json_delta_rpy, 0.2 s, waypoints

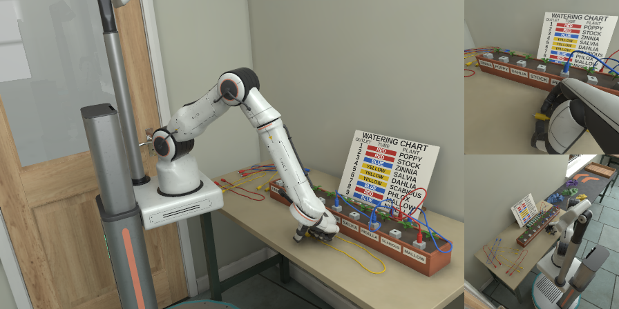R 423 -261 798, -10 48 -87, 98 20 0, 11, tips 24 43 154, 25 88 156, 9 62 105, -14 57 92, -31 56 84. Base. Camera -261 -1296 1558, 36 87 -33, 90 -41 -10

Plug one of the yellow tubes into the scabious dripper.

{"arm": {"position": {"x": 0.2, "y": -0.4, "z": -1.4}, "rotation": {"roll": -0.1, "pitch": 0.0, "yaw": -0.1}, "grip": 0.06, "thumb": {"thumb_x": 0.1, "thumb_y": 1.6, "thumb_z": 0.3}, "index": {"index_x": 0.5, "index_y": 0.1, "index_z": 0.1}, "middle": {"middle_x": 0.0, "middle_y": 0.0, "middle_z": -0.6}, "ring": {"ring_x": 0.0, "ring_y": -0.1, "ring_z": 1.1}, "little": {"little_x": 1.0, "little_y": 0.0, "little_z": 0.9}}, "base": {"forward": 0.1, "left": 0.1, "turn_left": 0.0}}
